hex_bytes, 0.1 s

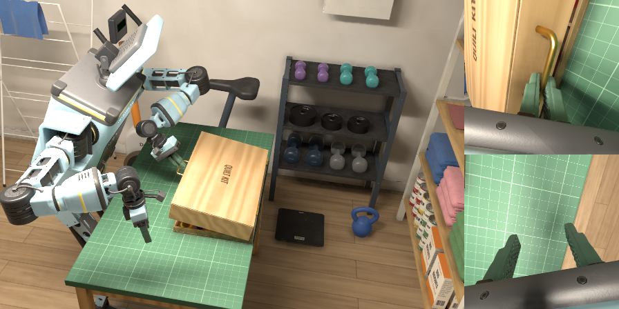R -228 1097 1115, 22 98 -3, 25 -9 -96, 60. L -154 1154 1560, 65 75 -11, -74 66 12, 7. Base. Camera 1280, 3 57 82, 100 -4 0

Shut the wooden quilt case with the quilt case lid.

8008008008008008007357E885284D7EC7FE803F46800800800
